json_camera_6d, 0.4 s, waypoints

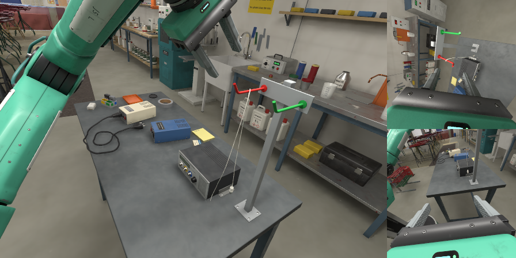R 247 291 259, -55 -6 83, 82 -25 52, 110. L 57 -134 383, 51 48 71, -67 74 -3, 56. Camera 574, 8 -86 -51
{"right": {"position": [0.247, 0.291, 0.259], "rotation": [-0.176, -0.967, -0.185, 0.818, -0.248, 0.519], "gripper": 0.110}, "left": {"position": [0.057, -0.134, 0.383], "rotation": [0.546, 0.461, -0.700, -0.668, 0.744, -0.031], "gripper": 0.056}}

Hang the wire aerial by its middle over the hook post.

{"right": {"position": [0.247, 0.291, 0.259], "rotation": [-0.177, -0.967, -0.186, 0.818, -0.249, 0.519], "gripper": 0.110}, "left": {"position": [0.009, -0.116, 0.358], "rotation": [0.546, 0.460, -0.700, -0.669, 0.742, -0.034], "gripper": 0.070}}
